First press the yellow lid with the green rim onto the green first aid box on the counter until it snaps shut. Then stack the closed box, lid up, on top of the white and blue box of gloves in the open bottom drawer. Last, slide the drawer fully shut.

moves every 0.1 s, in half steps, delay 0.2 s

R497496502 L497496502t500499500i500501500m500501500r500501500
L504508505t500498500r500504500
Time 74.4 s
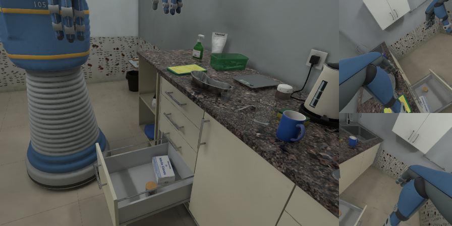C529 R421536446500600500540500408154t526483696i537667699m507668700r478668694e302428471 L489521547500600500460500592154t527517696i537333698m507332700r478331694e398392555

L515528506500498500500t500492502i500505501m500503500
L533558510500494500500t500498501i500502501m500503500
L550588513499492498500
L560612517499490498500
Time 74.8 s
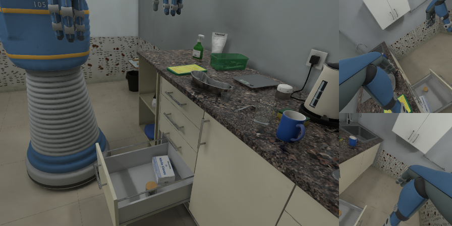C529 R421536446500600500540500408154t526483696i537667699m507668700r478668694e303428471 L491524548500600500459500591151t527512698i537336699m507335699r478335694e403393555

L564626519499490498500
L564632519499490498500
L559634518498492497500
L555636516499492496500
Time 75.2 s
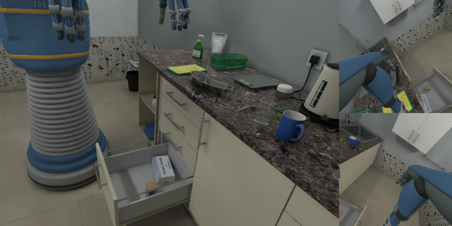C529 R421536446500600500540500408154t526483696i537667699m507668700r478668694e302428471 L501543550499600500455500589152t527514697i537336700m507335699r478335694e425400553

L552638516499492496500e635602476
L548638514499492496500e625610474
R496498501 L544636515
L534620512499494496500
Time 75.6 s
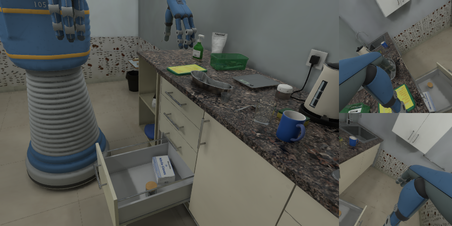C529 R421536446500600500540500408154t526483696i537667699m507668700r478668694e302428471 L510566552499600499451500587152t527514697i537336700m507335699r478335694e446414551

L526596511
L515562506
L506530505
hold
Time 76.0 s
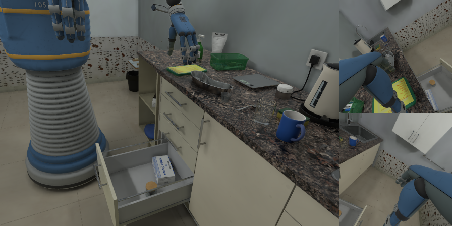C529 R421536446500600500540500409154t526483696i537667699m507668700r478668694e302428471 L515583554499600499449500586152t527514697i537336700m507335699r478335694e459427550

hold
hold
hold
hold
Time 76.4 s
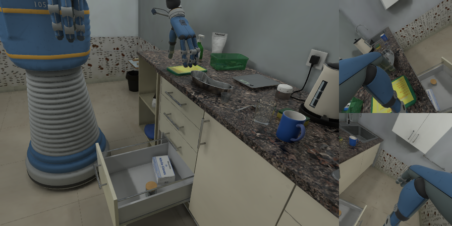C529 R421536446500600500540500408154t526483696i537667699m507668700r478668694e302428471 L516585554500600499449501586152t527514697i537336700m507335699r478335694e460428549

hold
hold
L496492501
hold
hold
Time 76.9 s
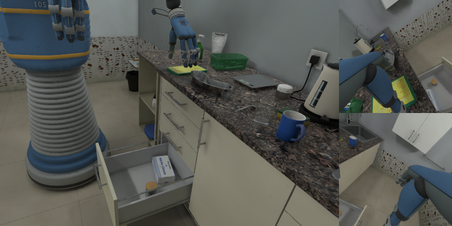C529 R421536446500600500540500408154t526483696i537667699m507668700r478668694e302428471 L516585554500600499449501586152t527514697i537336700m507335699r478335694e460428549

hold
hold
L497512502
L498526501
L498542501
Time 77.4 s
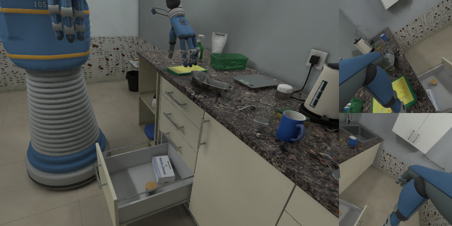C529 R421536446500600500540500408154t526483696i537667699m507668700r478668694e302428471 L516584554501600499449501586152t527514697i537336700m507335699r478335694e460428549

L498546501499500498500
L498542501
L497538502
L497530502
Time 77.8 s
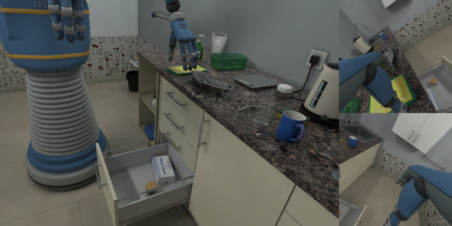C529 R421536446500600500540500408154t526483696i537667699m507668700r478668694e302428471 L516591554500600499449501586152t527514697i537336700m507335699r478335694e464434549

L496526501
L497516500
L498508501
hold
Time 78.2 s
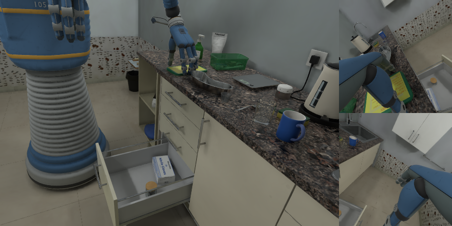C529 R421536446500600500540500408154t526483696i537667699m507668700r478668694e302428471 L516597554501600498449502586152t527514697i537336700m507335699r478335694e467438548

hold
hold
L497496502t500489501i500508500m500509500r500508500
L497494502t500486501i500511500m500513500r500512500
Lt500486500i500511499r500512500
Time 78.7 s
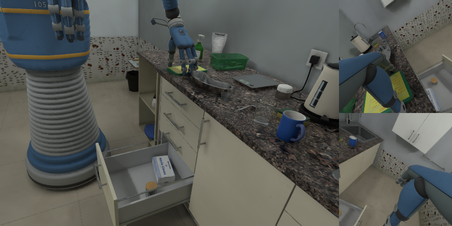C529 R421536446500600500540500408154t526483696i537667699m507668700r478668694e302428471 L516597554501600498449502586152t527514697i537336700m507336699r478336694e467439549

Lt500492501i500505500m500502501r500505500
Lt500497501i500500501m500500501r500504500
Lt500494501i500502501m500502500r500503500
Lt500492501i500504501m500504500
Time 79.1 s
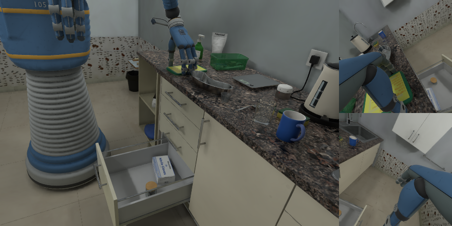C529 R421536446500600500540500408154t526483696i537667699m507668700r478668694e302428471 L516597554501600499449502586131t527504698i537347700m507346700r478348694e467438549

hold
L498496501t500492501i500504500r500502500
Lm500503500
L496496501
L481496494t500491501i500504501m500504500
L462496486500502500500
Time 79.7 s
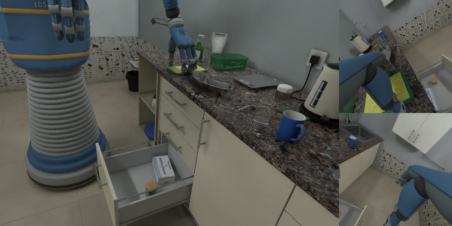C529 R421536446500600500540500408154t526483696i537667699m507668700r478668694e302428471 L516597554501600499449502586129t527503698i537348700m507347700r478352694e467438549

L438496474500504500500e472502466
L419496466500506500500
L410498460500506500500
L404498459500508500500
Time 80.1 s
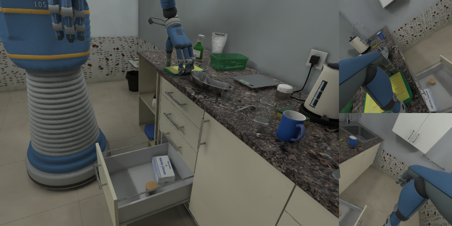C529 R421536446500600500540500408154t526483696i537667699m507668700r478668694e302428471 L509597551501600499450502587129t527502698i537348700m507347700r478352694e463437545

L406498461t500494501m500503500
L410498463500508503500t500496501i500503500
L422498469500506503500
L438498474
